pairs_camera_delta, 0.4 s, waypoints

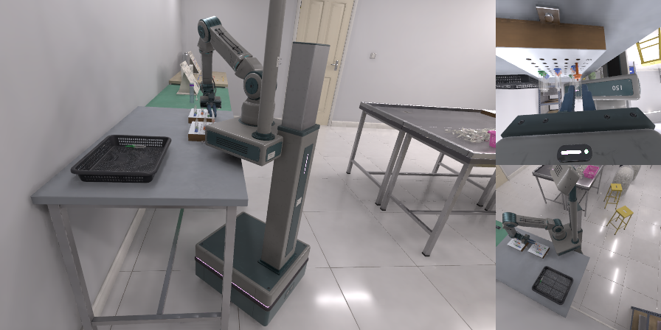R -185 -269 1405, 22 81 -54, 95 -5 32, 13. Base. Camera 465, 8 -90 -43

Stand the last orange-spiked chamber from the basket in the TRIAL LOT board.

position x=-3 y=+21 z=+10 rotation rx=+0.3 ry=-0.2 rz=+0.0 grip=-4 | base forward=+0 left=+0 turn_left=+0.0
